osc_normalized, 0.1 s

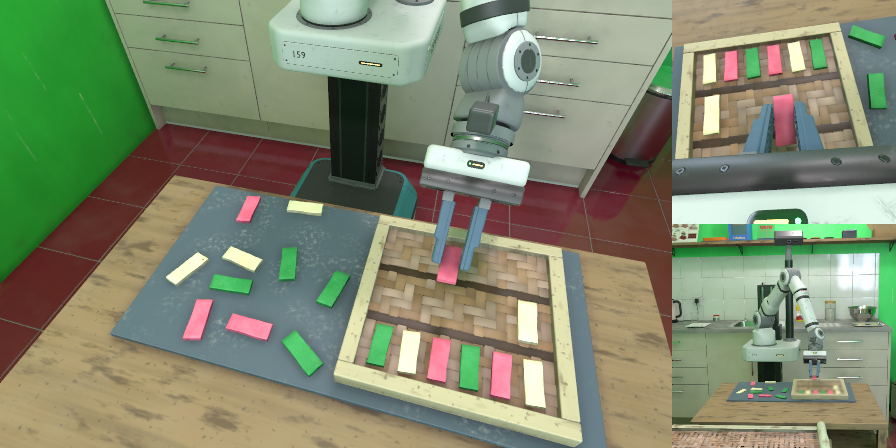R 627 335 857, 71 -2 -71, -2 -100 1, 21. Camera 955 308 1242, -64 -23 -73, -31 95 -2

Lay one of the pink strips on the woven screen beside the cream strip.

[0.041, 0.095, -0.014, -0.003, 0.008, 0.025, 0.67]
